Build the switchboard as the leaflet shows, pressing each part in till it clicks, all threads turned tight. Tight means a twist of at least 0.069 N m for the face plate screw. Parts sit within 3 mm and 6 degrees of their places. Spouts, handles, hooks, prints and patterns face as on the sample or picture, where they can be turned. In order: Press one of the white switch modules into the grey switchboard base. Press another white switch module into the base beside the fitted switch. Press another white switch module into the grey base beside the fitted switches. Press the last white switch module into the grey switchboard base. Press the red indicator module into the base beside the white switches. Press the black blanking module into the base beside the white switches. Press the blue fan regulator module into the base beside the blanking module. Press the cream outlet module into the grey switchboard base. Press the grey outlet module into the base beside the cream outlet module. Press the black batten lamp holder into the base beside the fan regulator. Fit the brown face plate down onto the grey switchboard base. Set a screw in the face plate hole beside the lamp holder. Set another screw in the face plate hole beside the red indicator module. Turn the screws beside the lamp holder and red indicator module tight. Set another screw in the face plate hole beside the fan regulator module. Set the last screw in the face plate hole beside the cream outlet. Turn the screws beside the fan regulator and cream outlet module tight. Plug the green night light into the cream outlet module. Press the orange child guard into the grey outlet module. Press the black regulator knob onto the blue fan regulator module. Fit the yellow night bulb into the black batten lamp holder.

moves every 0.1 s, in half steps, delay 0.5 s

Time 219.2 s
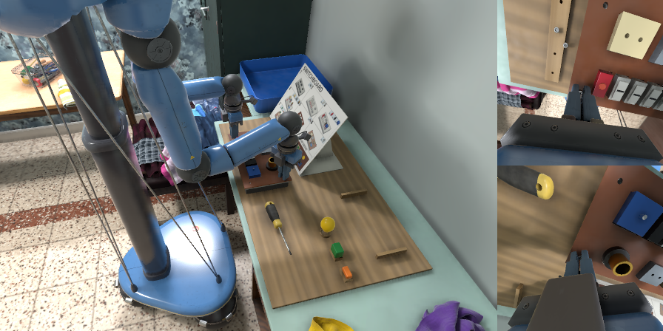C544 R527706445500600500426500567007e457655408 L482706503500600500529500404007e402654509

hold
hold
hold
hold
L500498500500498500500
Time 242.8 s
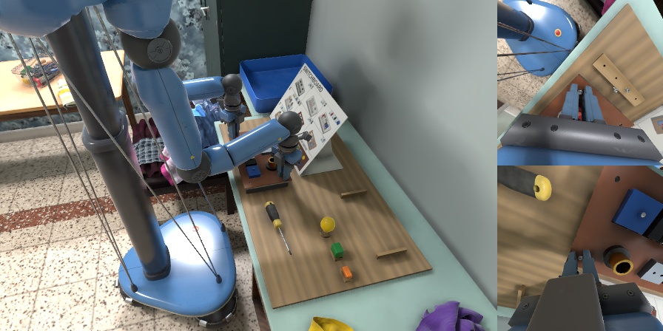C544 R527706445500600500428500569013e457655408 L482706503500600500569500572012e402653509

L500500500500588500500
L500500500500604500500
L500500500500608500500
L500500500500610500500
L500500500500610500500
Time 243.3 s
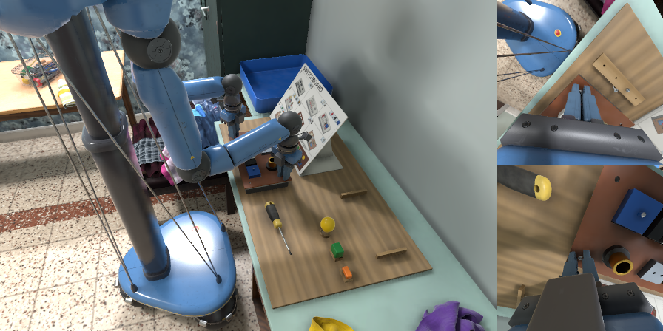C544 R527706445500600500428500569013e457655408 L482706503500600500571500571007e402654509

L500500500500610500500
L500500500500610500500
L500500500500608500500
L500500500500598500500
L500500500500562500500
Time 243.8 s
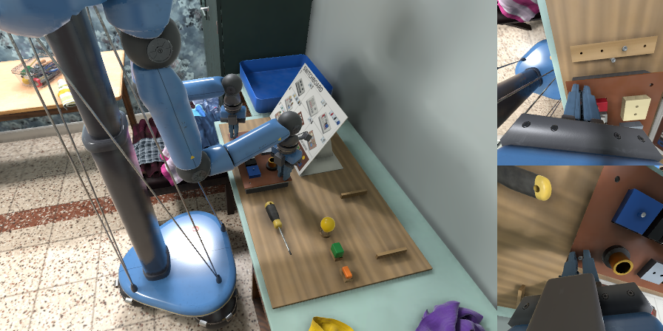C544 R527706445500600500428500569013e457655408 L482706503500600500599500484008e402653509

hold
hold
hold
L500500500500500500505
hold
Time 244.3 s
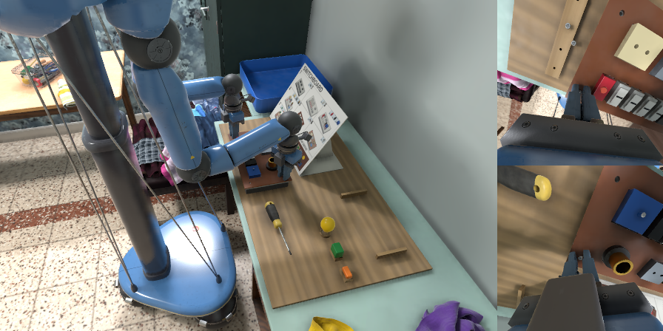C544 R527706445500600500428500569013e457655408 L482706503500600500538500408008e402654509

hold
hold
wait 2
L500492500500492500500
L500476500500476500500
L500474500500448500500
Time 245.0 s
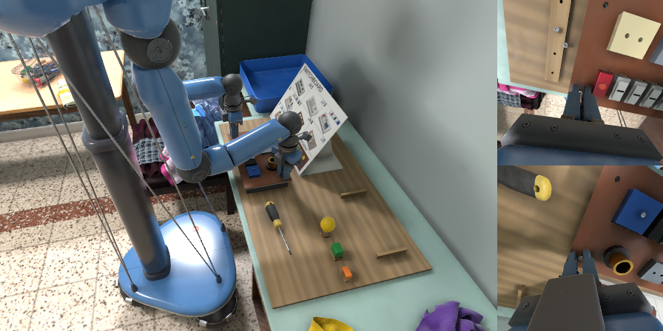C544 R527706445500600500428500569013e457655408 L482706503500600500529500404013e402654509

L500486500500418500500
L500498500500398500500
L500500500500392500500
L500500500500392500500
L500500500500392500500
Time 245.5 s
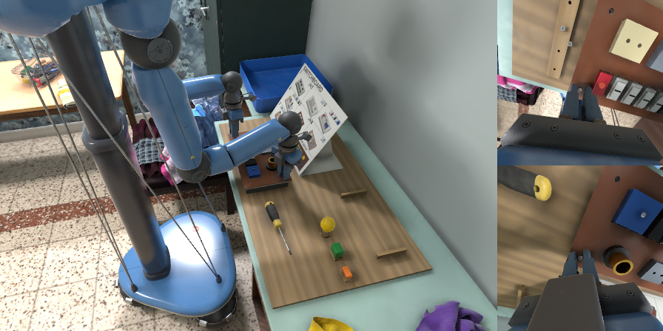C544 R527706445500600500428500569013e457655408 L482703503500600500543500410012e402654509

L500500500500392500500
L500500500500390500500
L500500500500408500500
L500500500500442500500
L500506500499462502500
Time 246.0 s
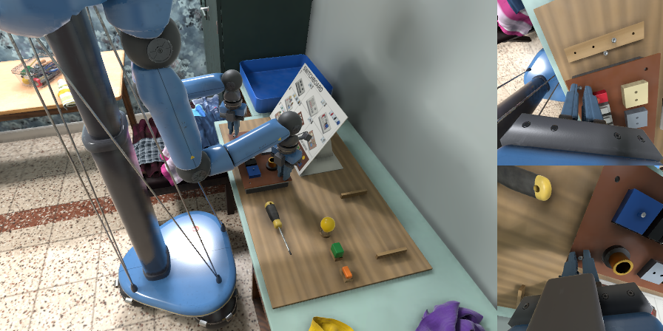C544 R527706445500600500428500569013e457655408 L482702503500600500600500495012e402654509

L500518500499466502500
L500520500500472500500
L498514499
hold
L500502500
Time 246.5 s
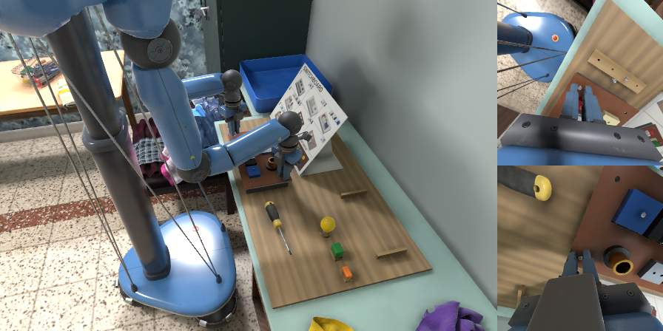C544 R527706445500600500428500569013e457655408 L482702503500600500580500560012e402654509

L500500500500500500495
hold
L500500500500500500495
hold
L500500500500500500497
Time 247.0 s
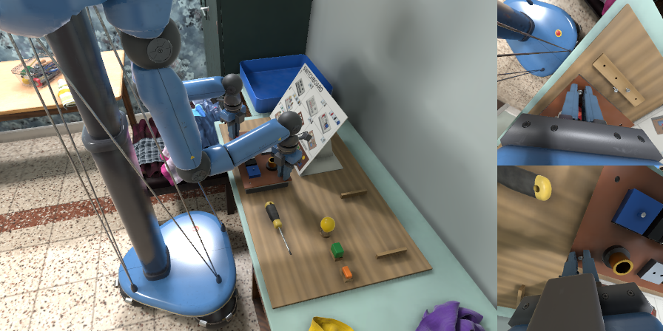C544 R527706445500600500428500569013e457655408 L482706503500600500569500572012e402654509

hold
L500500500500508500497
L500500500500548500500
L500500500500588500500
L500500500500606500500
L500500500500608500500
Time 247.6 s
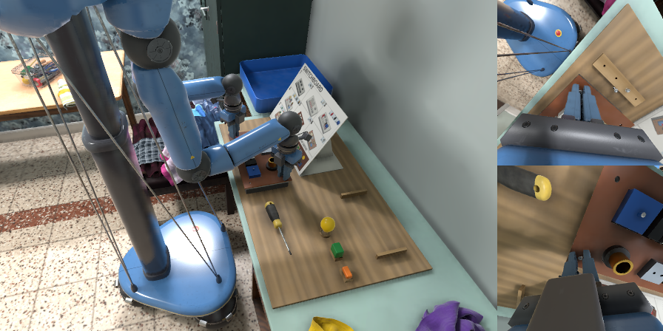C544 R527706445500600500428500569013e457655408 L482706503500600500569500572008e402654509

L500500500500608500500
L500500500500610500500
L500500500500610500500
L500500500500610500500
L500500500500608500500
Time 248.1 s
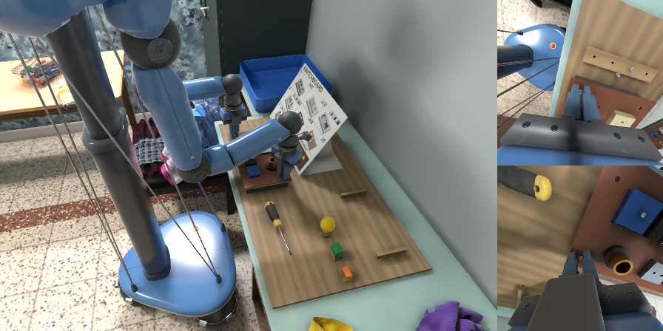C544 R527706445500600500428500569013e457655408 L482706503500600500599500515008e402654509

L500500500500598500500
L500500500500562500500
hold
hold
hold
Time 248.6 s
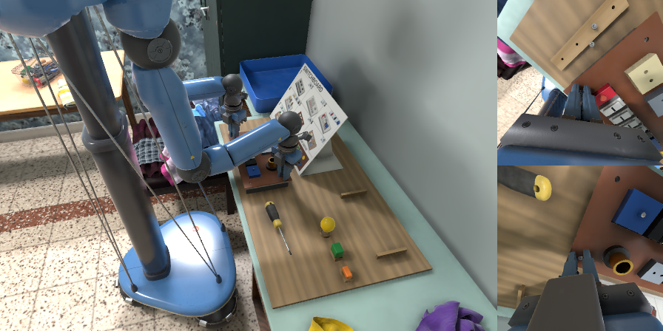C544 R527706445500600500428500569013e457655408 L482706503500600500570500429008e402654509

L500500500500500500505
hold
hold
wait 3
L500492500500492500500
L500476500500476500500
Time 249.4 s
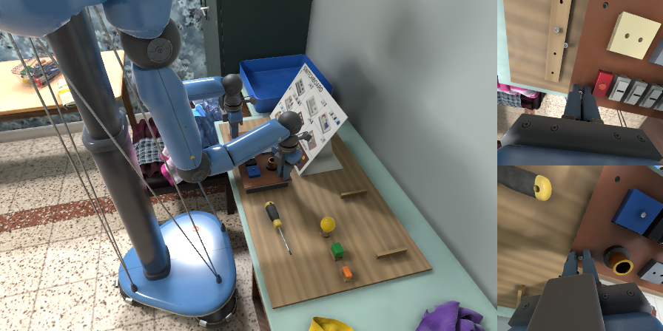C544 R527706445500600500428500569013e457655408 L482706503500600500529500404007e402654509

L500474500500448500500
L500486500500416500500
L500498500500398500500
L500500500500392500500
L500500500500392500500
